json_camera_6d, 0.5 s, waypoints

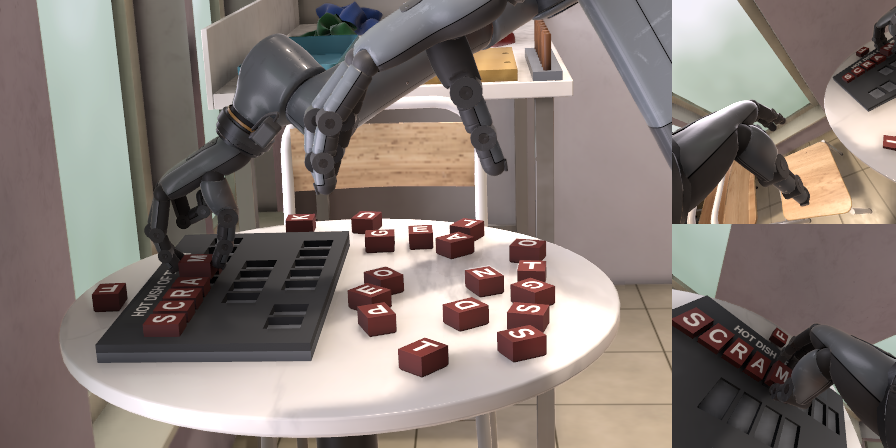R -154 35 1232, 5 96 29, -99 1 11, 31, tips 17 22 123, 26 70 125, 6 70 124, -13 42 57. L 52 -44 793, 6 96 28, 100 -6 -2, 96, tips 17 13 122, 29 -106 123, 6 -107 125, -18 -107 121. Base. Camera 419, -6 -96 -28
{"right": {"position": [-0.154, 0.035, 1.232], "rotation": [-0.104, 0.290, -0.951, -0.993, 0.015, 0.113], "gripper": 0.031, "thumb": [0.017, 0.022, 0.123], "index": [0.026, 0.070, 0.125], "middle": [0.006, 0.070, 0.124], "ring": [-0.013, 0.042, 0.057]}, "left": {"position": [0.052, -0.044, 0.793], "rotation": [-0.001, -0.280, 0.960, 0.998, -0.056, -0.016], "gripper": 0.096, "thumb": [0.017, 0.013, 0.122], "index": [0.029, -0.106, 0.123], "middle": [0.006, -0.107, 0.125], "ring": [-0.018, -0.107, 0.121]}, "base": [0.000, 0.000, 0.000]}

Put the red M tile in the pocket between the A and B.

{"right": {"position": [-0.154, 0.046, 1.237], "rotation": [-0.097, 0.289, -0.952, -0.994, 0.017, 0.106], "gripper": 0.030, "thumb": [0.016, 0.022, 0.123], "index": [0.026, 0.070, 0.125], "middle": [0.006, 0.070, 0.124], "ring": [-0.013, 0.041, 0.057]}, "left": {"position": [0.052, -0.044, 0.793], "rotation": [-0.001, -0.281, 0.960, 0.998, -0.056, -0.016], "gripper": 0.096, "thumb": [0.017, 0.013, 0.122], "index": [0.029, -0.106, 0.123], "middle": [0.006, -0.107, 0.125], "ring": [-0.018, -0.107, 0.121]}, "base": [0.000, 0.000, 0.000]}
